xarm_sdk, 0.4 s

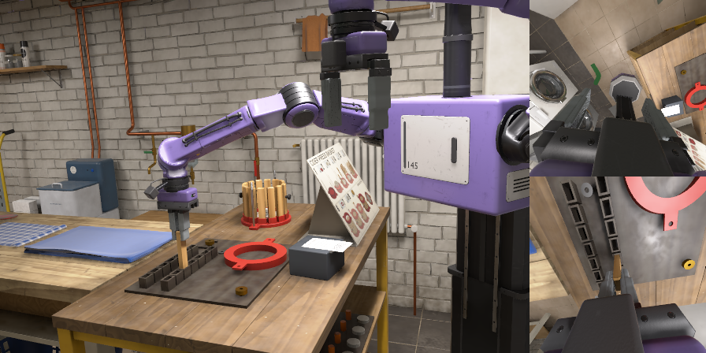R 626 -387 125, 1 0 -100, -62 79 0, 14. L 537 210 436, 0 0 -100, 0 -100 0, 94. Base. Camera 1006 772 494, -48 -86 -19, -87 49 -6
right.set_servo_cartesian([625.8, -386.7, 124.7, -179.9, 0.5, -141.8])
right.set_gripper_position(130)
left.set_servo_cartesian([536.5, 210.5, 436.1, 180.0, 0.0, 0.0])
left.set_gripper_position(850)
base.move(0.0, 0.0, 0.0)

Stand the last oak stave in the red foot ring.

right.set_servo_cartesian([626.0, -386.5, 132.6, -179.8, 0.3, -141.8])
right.set_gripper_position(0)
left.set_servo_cartesian([536.4, 210.4, 436.1, 180.0, 0.0, 0.0])
base.move(-0.1, 0.0, 0.0)
